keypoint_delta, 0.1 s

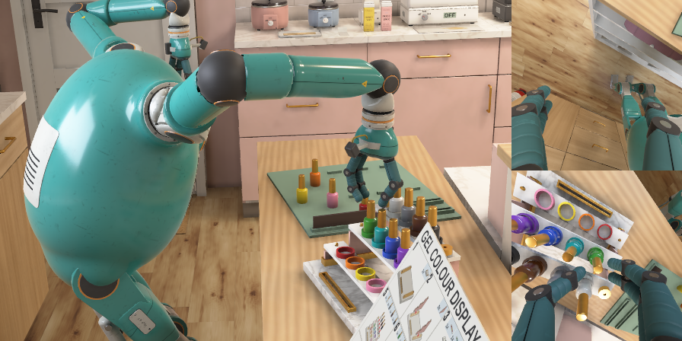R 203 572 1397, -4 100 6, -72 -7 69, 31, tips 0 -25 146, 12 23 147, -12 24 147. L -229 532 2169, 0 100 0, 42 0 -91, 126, tips 0 75 145, 12 -74 147, -12 -74 147. Base. Camera 750, -1 34 94, 100 4 0

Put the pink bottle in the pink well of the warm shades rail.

R491475518504501496497500503t500499500i500502500m500502500 B500500500
